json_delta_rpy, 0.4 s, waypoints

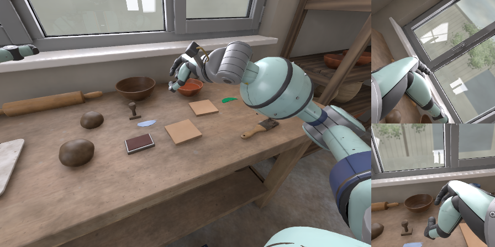R 560 -170 173, 47 54 -70, 88 -37 30, 19, tips 17 23 106, 17 71 107, 6 43 74, -10 40 66. L 505 137 303, 79 -61 9, -61 -79 -4, 72, tips 15 12 123, 15 -106 124, 6 -43 74, -10 -41 66. Camera 126 -34 363, 72 -32 -62, -40 -92 1

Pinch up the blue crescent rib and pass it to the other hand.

{"right": {"position": {"x": 21.9, "y": 47.4, "z": -81.3}, "rotation": {"roll": -21.3, "pitch": 12.1, "yaw": 12.1}, "thumb": {"thumb_x": 0.1, "thumb_y": 0.6, "thumb_z": 0.2}, "index": {"index_x": 0.0, "index_y": 0.2, "index_z": 0.0}, "middle": {"middle_x": 0.0, "middle_y": 0.0, "middle_z": 0.1}, "ring": {"ring_x": 0.0, "ring_y": -0.1, "ring_z": 0.1}}, "left": {"position": {"x": -0.1, "y": -0.1, "z": 0.1}, "rotation": {"roll": 0.0, "pitch": -0.1, "yaw": 0.0}, "thumb": {"thumb_x": -0.1, "thumb_y": -0.4, "thumb_z": 0.1}, "index": {"index_x": 0.2, "index_y": -0.1, "index_z": 0.4}, "middle": {"middle_x": 0.0, "middle_y": 0.0, "middle_z": -0.1}, "ring": {"ring_x": 0.0, "ring_y": 0.0, "ring_z": -0.1}}}
